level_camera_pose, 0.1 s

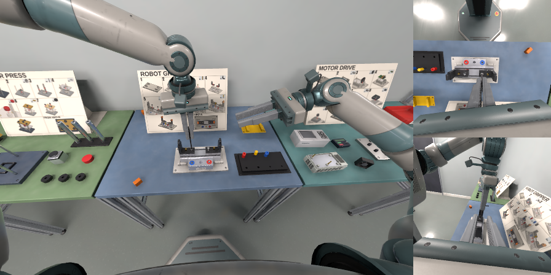R 113 298 353, -94 34 -5, -6 0 100, 28. L -62 364 345, 0 100 0, -98 0 -22, 5. Base. Camera 524, 0 74 67, 100 0 0
R528575338406534495494500600028 L484591336500600500402500478005 B500500500

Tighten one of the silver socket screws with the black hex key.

L484591336500600499402500479004
